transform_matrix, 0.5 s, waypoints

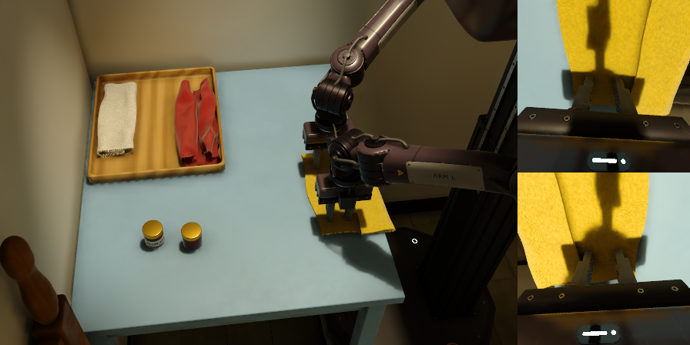R 283 -86 16, 0 0 -100, 100 0 0, 30. L 283 69 16, 0 0 -100, -100 0 0, 30. Base. Camera 550 814 1039, -8 -65 -75, -99 12 0
right matrix: -0.002 1.000 0.003 0.283 1.000 0.002 0.004 -0.086 0.004 0.003 -1.000 0.016; gripper: 0.030
left matrix: 0.001 -1.000 0.002 0.283 -1.000 -0.001 0.001 0.069 -0.001 -0.002 -1.000 0.016; gripper: 0.030
base: 0.000 0.000 0.000

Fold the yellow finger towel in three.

right matrix: -0.002 1.000 -0.004 0.275 1.000 0.002 0.003 -0.087 0.003 -0.004 -1.000 0.014
left matrix: 0.000 -1.000 -0.005 0.274 -1.000 0.000 0.003 0.070 -0.003 0.005 -1.000 0.014
